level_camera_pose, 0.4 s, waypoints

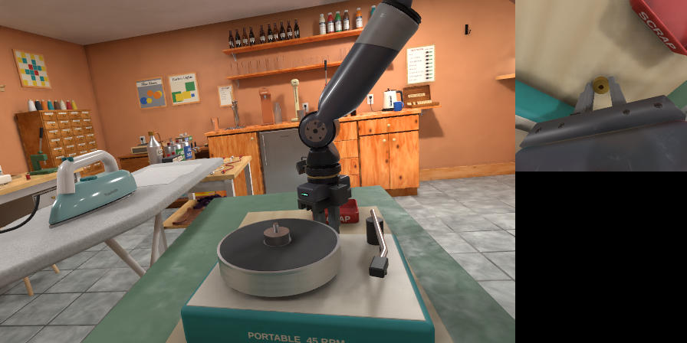R 115 273 589, 1 100 0, 79 -1 62, 29. Base. Camera 303, -2 20 98, 99 12 0
R529568397501600500579499562029 B500500500

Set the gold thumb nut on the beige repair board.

R529569397501600500579499562045
